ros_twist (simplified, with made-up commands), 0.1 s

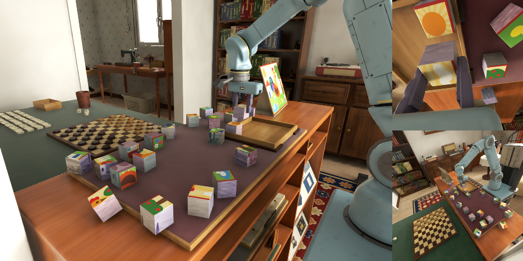R 511 -78 102, 0 1 -100, 100 2 0, 39. Base. Camera 123 633 309, 58 -74 -34, -78 -62 0

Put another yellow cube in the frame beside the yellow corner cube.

twist: {linear: {x: -0.004, y: 0.004, z: -0.031}, angular: {x: 0.00, y: 0.00, z: 0.00}}
gripper: {position: 0.029}
cmd_vel: {linear: {x: 0.000, y: 0.000}, angular: {z: 0.00}}
